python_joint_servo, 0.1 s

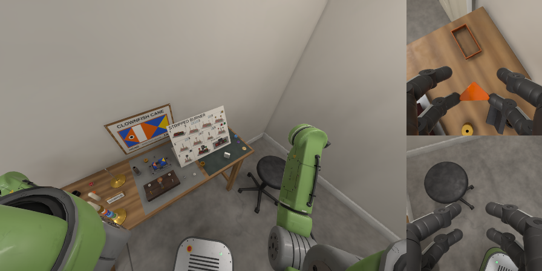R joints 12 -36 96 63 109 129 -92, 465 -383 302, 20 -47 -86, -92 -40 1, 28, tips 18 -23 147, 18 22 146, -18 23 146, -18 -23 146. L joints 76 21 38 37 12 -81 137, 191 838 142, -7 50 -87, 99 14 0, 53, tips 18 34 147, 18 -34 147, -18 -25 146, -18 26 146. Torso joints 838. Base. Camera 110 13 833, 66 8 -75, 13 -99 0
right.servo_j([0.208, -0.629, 1.670, 1.102, 1.894, 2.251, -1.607])
right.gripper.move(0.028)
right.move_thumb(0.018, -0.023, 0.147)
right.move_index(0.018, 0.022, 0.146)
right.move_middle(-0.018, 0.023, 0.146)
right.move_ring(-0.018, -0.023, 0.146)
left.servo_j([1.327, 0.366, 0.671, 0.649, 0.202, -1.420, 2.392])
left.gripper.move(0.053)
left.move_thumb(0.018, 0.034, 0.147)
left.move_index(0.018, -0.034, 0.147)
left.move_middle(-0.018, -0.025, 0.146)
left.move_ring(-0.018, 0.026, 0.146)
torso.move(0.838)
base.move(0.000, 0.000, 0.000)

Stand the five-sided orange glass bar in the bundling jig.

right.servo_j([0.208, -0.627, 1.669, 1.101, 1.895, 2.251, -1.607])
right.gripper.move(0.029)
right.move_middle(-0.018, 0.023, 0.147)
left.servo_j([1.349, 0.183, 0.881, 0.789, 0.414, -1.599, 2.166])
left.move_middle(-0.018, -0.012, 0.143)
left.move_ring(-0.018, 0.013, 0.143)
